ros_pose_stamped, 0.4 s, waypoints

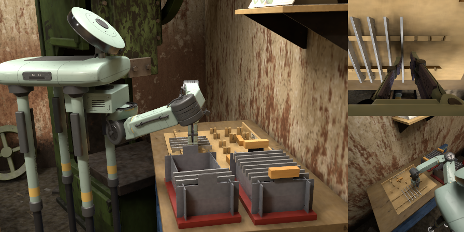R 482 209 75, 0 -1 -100, 32 -95 1, 21. Base. Camera 775 -1408 630, -22 94 -26, 98 22 -3
pose: {position: {x: 0.4816, y: 0.2088, z: 0.0751}, orientation: {x: 0.987, y: 0.160, z: 0.001, w: 0.004}}
gripper: {position: 0.0210}
base: {forward: 0.0000, left: 0.0000, turn_left: 0.000}

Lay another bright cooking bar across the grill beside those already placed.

pose: {position: {x: 0.4780, y: 0.2176, z: 0.0703}, orientation: {x: 0.987, y: 0.160, z: 0.001, w: 0.001}}
base: {forward: -0.0002, left: -0.0002, turn_left: 0.000}
